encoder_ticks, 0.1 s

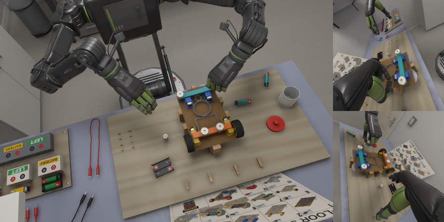R joints 86 25 -55 95 75 -90 20, 506 -32 1044, 0 -1 -100, 71 70 -1, 96, tips 15 -12 123, 21 106 124, 4 106 125, -13 107 122, -28 104 102. L joints 86 55 -66 85 109 -82 -38, 512 249 987, 0 0 -100, -35 94 0, 0, tips 18 -37 110, 18 -55 114, 6 -44 68, -10 -42 60, -21 -41 54. Torso joints 327. Base. Camera 930 26 1712, -46 2 -89, 26 96 -11
3030,2329,1426,3133,2899,1026,2278,96,15,-12,123,21,106,124,4,106,125,-13,107,122,-28,104,102,3032,2672,1297,3021,3287,1120,1619,0,18,-37,110,18,-55,114,6,-44,68,-10,-42,60,-21,-41,54,327,0,0,2048

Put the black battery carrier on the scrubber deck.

3030,2329,1426,3133,2899,1026,2278,96,15,-12,123,21,106,124,4,106,125,-12,107,122,-28,104,102,3032,2672,1297,3021,3287,1120,1619,56,15,4,125,15,-100,125,6,-44,72,-10,-41,62,-21,-40,58,327,0,0,2048
